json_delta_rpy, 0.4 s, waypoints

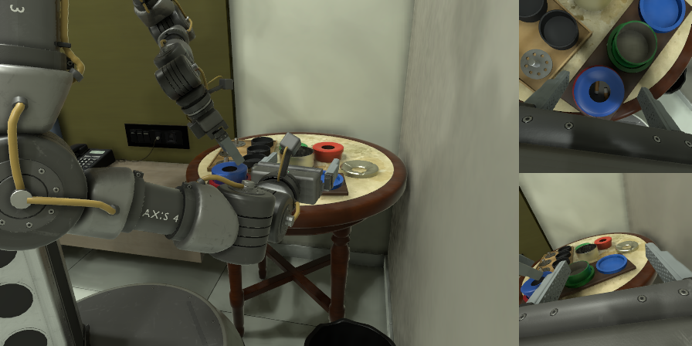R 395 -106 270, 72 69 0, 69 -72 0, 110. L 332 125 232, 50 -3 -87, -5 -100 0, 100. Base. Camera 56 -697 532, 36 85 -38, 91 -40 -4

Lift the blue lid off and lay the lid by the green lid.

{"right": {"position": {"x": -0.2, "y": 0.3, "z": 0.2}, "rotation": {"roll": 0.0, "pitch": -0.1, "yaw": 0.0}}, "left": {"position": {"x": -6.0, "y": 4.4, "z": -36.9}, "rotation": {"roll": -0.2, "pitch": 0.1, "yaw": 0.5}}, "base": {"forward": -0.1, "left": 0.0, "turn_left": 0.0}}
